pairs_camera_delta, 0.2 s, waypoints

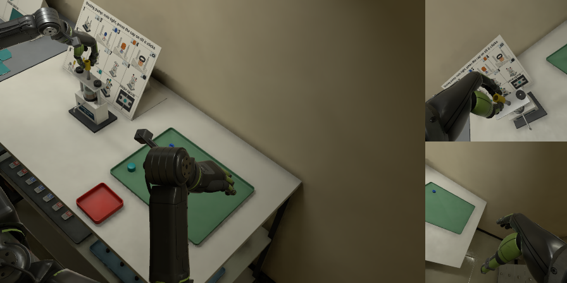R -29 119 961, -11 67 73, 76 -42 50, 96, tips 15 -12 123, 21 106 124, 4 106 125, -13 107 122, -28 104 102. L -420 -263 1490, -11 67 74, -65 51 -56, 14, tips 15 -31 125, 24 -60 126, 7 -60 126, -10 -41 58, -21 -40 53. Base. Camera 2017, 11 -67 -74

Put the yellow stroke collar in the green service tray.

R: position x=+0 y=+0 z=+0 rotation rx=+0.1 ry=+0.0 rz=+0.0 | L: position x=+36 y=+30 z=-39 rotation rx=-0.7 ry=+4.4 rz=+5.3 grip=-14 thumb thumb_x=+1 thumb_y=-10 thumb_z=-3 index index_x=-1 index_y=+6 index_z=-2 middle middle_x=-1 middle_y=+5 middle_z=-2 ring ring_x=+0 ring_y=-1 ring_z=-1 little little_x=+0 little_y=-1 little_z=-1 | base forward=+0 left=+0 turn_left=+0.0
